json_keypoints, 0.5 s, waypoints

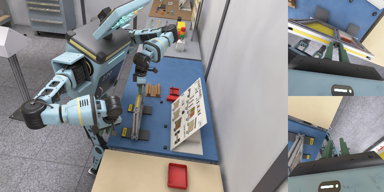R 318 -384 229, -30 0 -95, -47 -87 14, 24. L 327 -34 258, 1 0 -100, 52 -85 0, 18. Base. Camera 775 -950 1043, -33 71 -63, 88 46 6
{"right": {"points": [354.1, -384.8, 344.0, 328.8, -365.1, 226.2, 308.0, -403.6, 232.5]}, "left": {"points": [325.6, -33.7, 377.7, 336.7, -50.0, 257.8, 316.7, -17.2, 257.6]}, "base": [0.0, 0.0, 0.000]}

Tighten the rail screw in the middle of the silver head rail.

{"right": {"points": [354.2, -384.7, 343.8, 328.9, -365.0, 226.1, 308.1, -403.5, 232.4]}, "left": {"points": [326.4, -33.8, 377.8, 343.5, -42.7, 257.8, 309.6, -24.9, 257.8]}, "base": [-0.1, 0.1, 0.000]}
